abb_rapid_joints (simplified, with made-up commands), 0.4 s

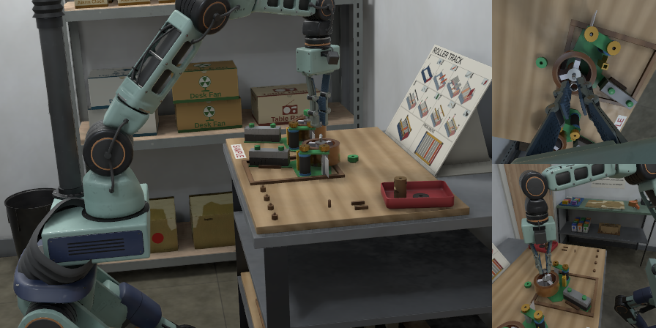R joints -1 34 36 73 -20 79 -83, 545 223 142, 0 0 -100, -87 -49 0, 14. Torso joints 219. Base. Camera 160 -1558 614, 10 95 -31, 99 -12 -5
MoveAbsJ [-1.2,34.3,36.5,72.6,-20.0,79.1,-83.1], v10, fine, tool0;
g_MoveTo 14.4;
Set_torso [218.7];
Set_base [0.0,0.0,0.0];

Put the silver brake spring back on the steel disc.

MoveAbsJ [0.8,35.2,38.1,74.9,-21.5,76.9,-82.7], v50, fine, tool0;
g_MoveTo 11.3;
Set_base [0.0,-0.1,0.0];
